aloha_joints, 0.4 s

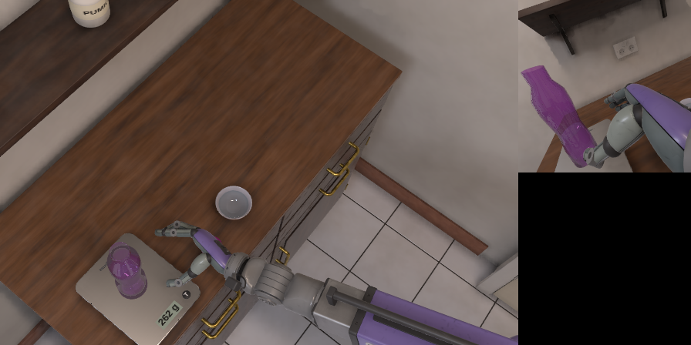R joints -11 71 58 -7 7 73, 758 176 106, 60 69 -42, 79 -58 18, 90, tips 15 -5 122, 21 99 120, 4 100 123, -13 101 120, -28 102 98. Torso joints 655. Camera 430 435 1335, 22 -39 -90, -79 -61 7
[-0.190, 1.233, 0.058, -0.122, 0.115, 1.272, 0.96, 0.015, -0.005, 0.122, 0.021, 0.099, 0.120, 0.004, 0.100, 0.123, -0.013, 0.101, 0.120, -0.028, 0.102, 0.098, 0.655]

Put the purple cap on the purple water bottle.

[-0.171, 1.299, 0.048, -0.040, -0.106, 0.920, 0.96, 0.015, -0.005, 0.122, 0.021, 0.100, 0.121, 0.004, 0.101, 0.123, -0.012, 0.100, 0.120, -0.028, 0.102, 0.098, 0.655]
